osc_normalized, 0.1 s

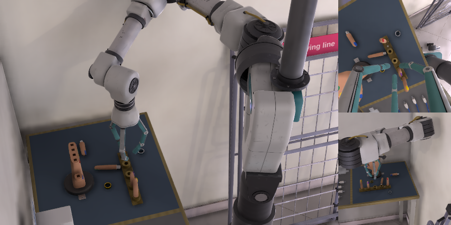R 393 -184 122, 0 0 -100, -81 59 -1, 30, tips 0 -21 199, 19 11 200, -18 10 200. Base. Camera 184 956 1357, 5 -73 -68, -100 -7 0

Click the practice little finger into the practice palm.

[0.001, -0.011, -0.003, 0.006, 0.000, 0.000, 0.66, 0.000, 0.000, 0.000, 0.000, 0.000, 0.000, 0.000, 0.000, 0.000, -0.024, 0.063, 0.000]
